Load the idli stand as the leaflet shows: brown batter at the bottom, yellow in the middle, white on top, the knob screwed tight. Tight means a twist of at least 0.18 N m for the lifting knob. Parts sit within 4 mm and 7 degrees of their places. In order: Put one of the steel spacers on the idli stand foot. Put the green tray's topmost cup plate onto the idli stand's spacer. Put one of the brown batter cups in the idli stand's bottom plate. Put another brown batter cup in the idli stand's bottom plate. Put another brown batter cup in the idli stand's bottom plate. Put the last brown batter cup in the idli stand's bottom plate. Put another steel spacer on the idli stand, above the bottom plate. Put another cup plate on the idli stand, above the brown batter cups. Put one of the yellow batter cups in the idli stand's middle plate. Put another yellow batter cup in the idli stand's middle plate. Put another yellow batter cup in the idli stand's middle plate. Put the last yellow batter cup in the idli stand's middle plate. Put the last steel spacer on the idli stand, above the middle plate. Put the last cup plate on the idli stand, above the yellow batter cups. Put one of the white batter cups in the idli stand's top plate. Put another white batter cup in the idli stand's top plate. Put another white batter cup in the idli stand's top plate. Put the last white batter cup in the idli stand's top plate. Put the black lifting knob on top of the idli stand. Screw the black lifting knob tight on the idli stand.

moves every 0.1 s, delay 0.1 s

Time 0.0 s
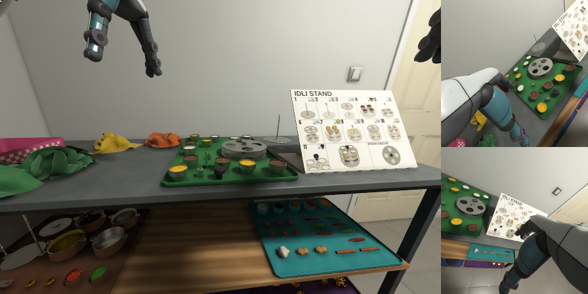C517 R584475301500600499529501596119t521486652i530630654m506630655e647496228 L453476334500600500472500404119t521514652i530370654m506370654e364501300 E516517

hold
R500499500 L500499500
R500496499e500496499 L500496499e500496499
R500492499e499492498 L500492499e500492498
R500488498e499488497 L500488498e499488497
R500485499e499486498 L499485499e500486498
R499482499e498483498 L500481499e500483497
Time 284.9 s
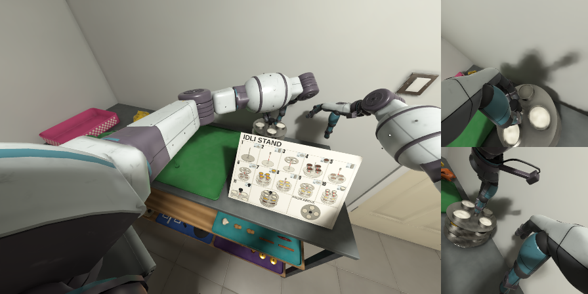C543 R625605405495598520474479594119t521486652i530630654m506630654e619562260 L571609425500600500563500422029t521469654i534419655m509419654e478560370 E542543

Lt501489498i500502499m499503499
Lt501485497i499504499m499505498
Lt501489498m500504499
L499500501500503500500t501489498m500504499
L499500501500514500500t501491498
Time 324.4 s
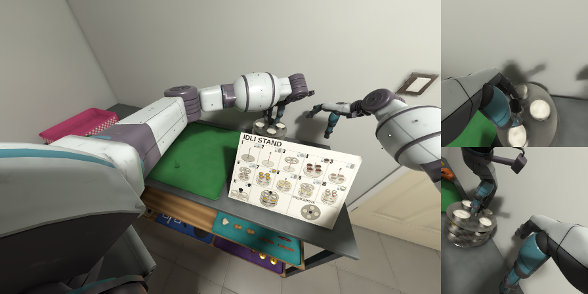C543 R625605405495598520474479594119t521486652i530630654m506630654e619562260 L571610425502600499534498406041t521472653i533411655m509411654e468558372 E542543

hold
L499500500500496501500
L499500500
hold
Lt500498500i500503500m500502500
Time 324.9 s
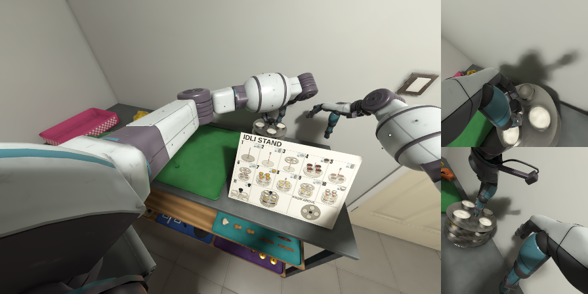C543 R625605405495598520474479594119t521486652i530630654m506630654e619562260 L571610425500600500562499422041t521472653i533411655m509411654e478559370 E542543

Lt500495500i500507500m500506500
Lt500491500i500510500m500509500
Lt500489500i500511500m500510500
Lt499500500i500507500m500510500
Lt500499499i500503499m500501499
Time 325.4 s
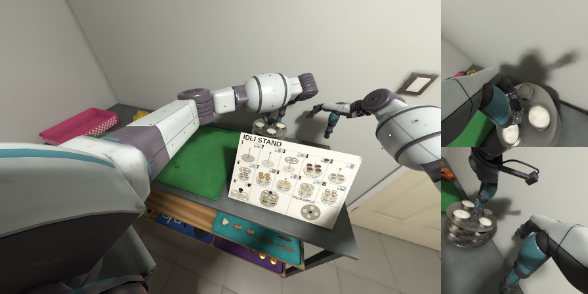C543 R625605405495598520474479594119t521486652i530630654m506630654e619562260 L571610424500600500562500422027t522467654i534419655m509419655e478559370 E542543

Lt501486496i499508497m500505497
Lt502472492i498512496m499509495
L500500500501503500500t503465488i497516494m499513494
L500500500501514500500e484495504
L499500500500528500500i498518494m500514494
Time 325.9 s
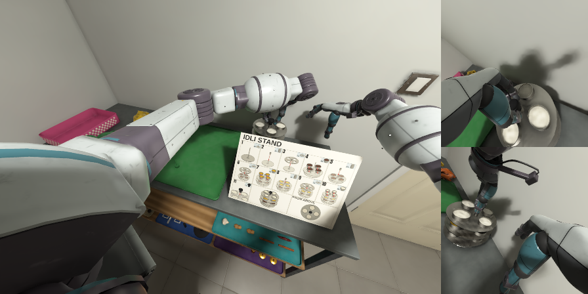C543 R625605405495598520474479594119t521486652i530630654m506630654e619562260 L571610424500600500561500421024t521466653i534421655m508421654e477559370 E542543

L498499501500542500500
L498500501500551500500e444495508
L498500501500555499500
L498500501500556499500e444494503
L498500501500555498500
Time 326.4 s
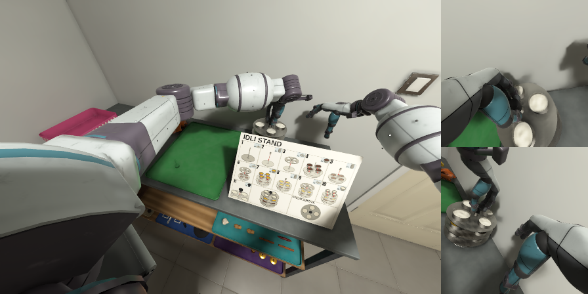C543 R625605405495598520474479594119t521486652i530630654m506630654e619562260 L571610424498600500496500400023t522465653i535421655m509421654e457556374 E542543

L499500501500553498500e461487500
L499500501499546498500
L499499501500537498500
L500499501500523498500
Lt498469489
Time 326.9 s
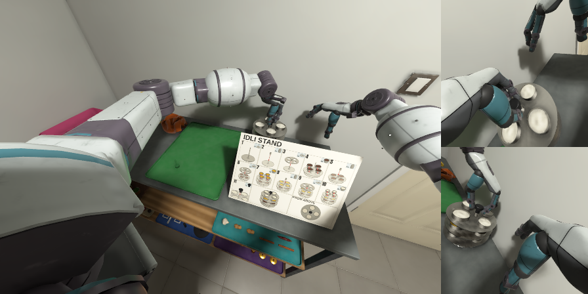C543 R625605405495598520474479594119t521486652i530630654m506630654e619562260 L571610425499600500424499435022t526464653i535420655m509422654e441553374 E542543

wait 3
Lt496469489
hold
L499499499
hold
hold
Lt495469489i496520493m500512495
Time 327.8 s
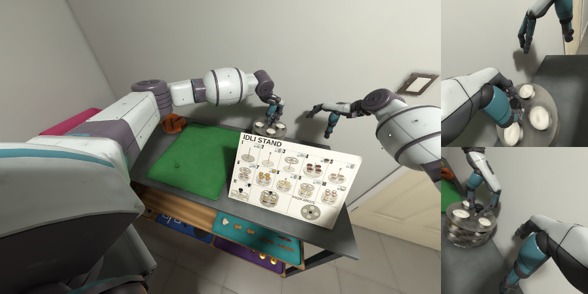C543 R625605405495598520474479594119t521486652i530630654m506630654e619562260 L570610425500600500419500441023t526464653i535420655m509422654e440553374 E542543

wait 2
L500498500500512500500
L500498500500522500500t494469489
L499498500500528499500
L499498500500527499500
L499498500500519499500
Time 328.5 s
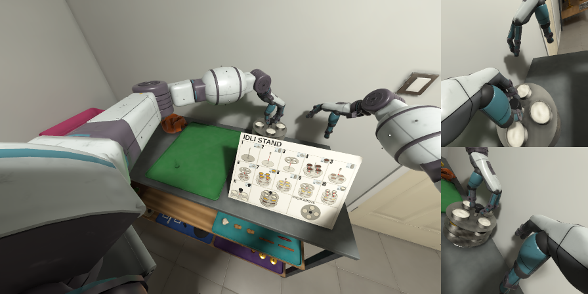C543 R625605405495598520474479594119t521486652i530630654m506630654e619562260 L570610424499600500406499465023t525465653i534420655m509422654e440554374 E542543

hold
L500498500t493469489
hold
hold
L500498500500512500500
L500498500500523500500t492469489
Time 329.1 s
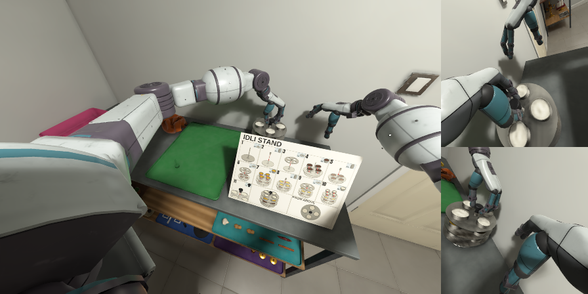C543 R625605405495598520474479594119t521486652i530630654m506630654e619562260 L570610425500600500403500476023t525465653i534420655m509422654e442555374 E542543

L500499500500529499500e518503501
L500499500500528499500
L500498500500519499500
hold
Lt491469489
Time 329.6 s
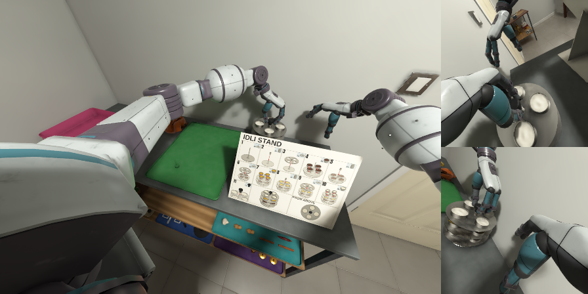C543 R625605405495598520474479594119t521486652i530630654m506630654e619562260 L570610425500600500401500513023t525465653i534420655m509422654e449557374 E542543

L500498499500502500500
hold
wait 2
Lt494484496i498510497m500506498
Lt501500500i500501500m500501500
Lt500501500i500499500m500499500
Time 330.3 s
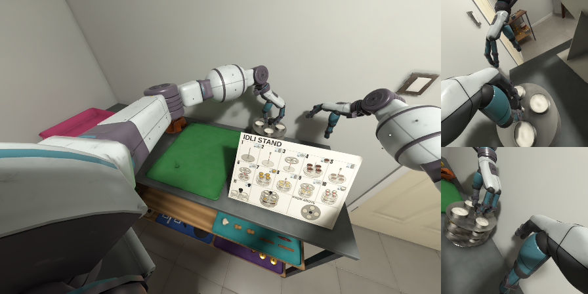C543 R625605405495598520474479594119t521486652i530630654m506630654e619562260 L570610425499600500401499514023t525465653i534420655m509422654e449557374 E542543

hold
Lt499500499i500499499m500499499
Li500499500m500499500
Lt499504500i500495500m500495500
Lt497508500i499491500m500490500
Lt497511500i499490499m500487500
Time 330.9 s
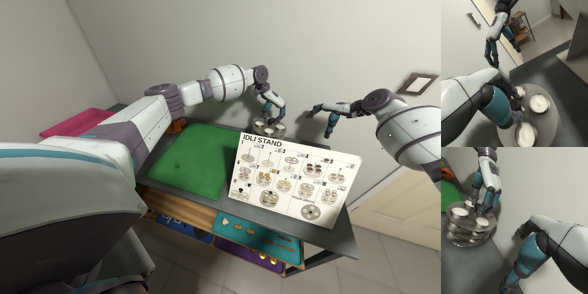C543 R625605405495598520474479594119t521486652i530630654m506630654e619562260 L570610425500600500401500515030t525469653i534417655m509419654e450557374 E542543

Lt497510500i499490499m500488500
Lt499508500i500491500m500491500
Lt499504500i500494500
hold
hold
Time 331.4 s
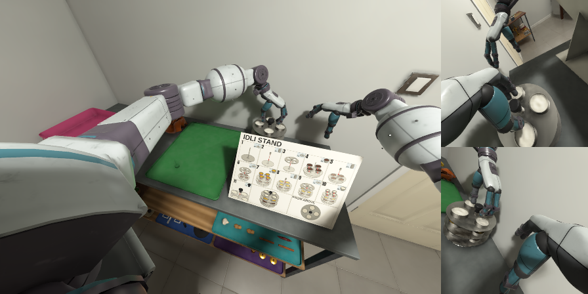C543 R625605405495598520474479594119t521486652i530630654m506630654e619562260 L570610425500600500401500515058t522481653i534403655m509403654e450557374 E542543

L500495500
L500486500
L498474501500499500500
L494466502500497500500
L486463505500492500500
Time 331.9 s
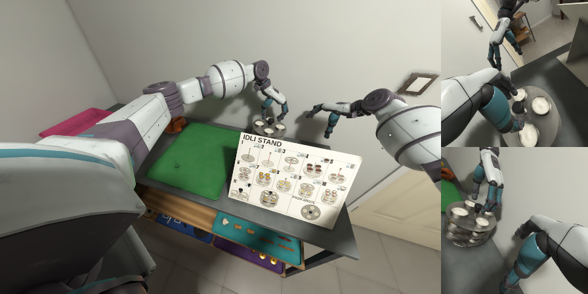C543 R625605405495598520474479594119t521486652i530630654m506630654e619562260 L570603425500600500401500514060t522482653i534401654m509402654e449555374 E542543

L476467508500487500500e472482501
L466474512500483500500e462483499
L462482513499481500500
L462488513499482500500
L466493511500485500500
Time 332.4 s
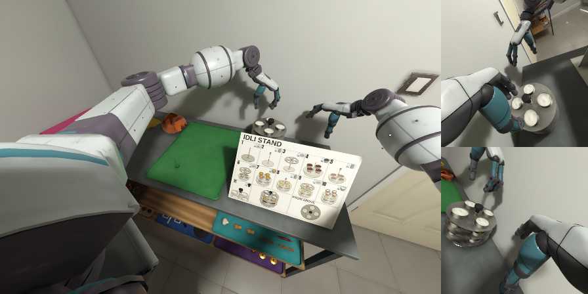C543 R625605405495598520474479594119t521486652i530630654m506630654e619562260 L556590430500600500401500488060t522482653i534401654m509402654e435547374 E542543

L472495510500488500500
L479496507500492500500
L487497505500495500500
L494499502
hold
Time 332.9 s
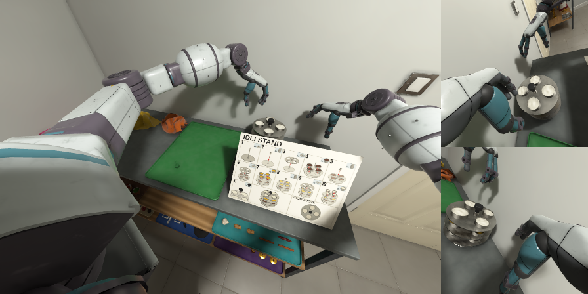C543 R625605405495598520474479594119t521486652i530630654m506630654e619562260 L545587434500600500404500472060t522482653i533401654m509402654e423546372 E542543

hold
hold
hold
hold
hold
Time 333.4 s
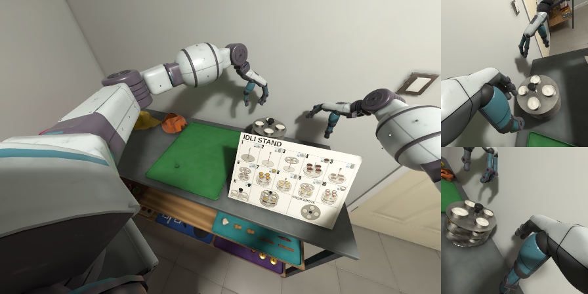C543 R625605405495598520474479594119t521486652i530630654m506630654e619562260 L545587434500600500404500473060t522482653i533401654m509402654e423546372 E542543

hold
hold
hold
hold
hold
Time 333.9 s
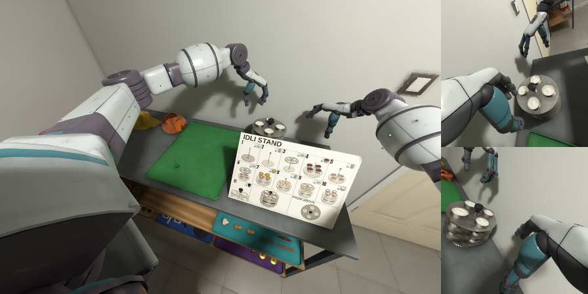C543 R625605405495598520474479594119t521486652i530630654m506630654e619562260 L545587434500600500404500473060t522482653i533401654m509402654e423546372 E542543

done
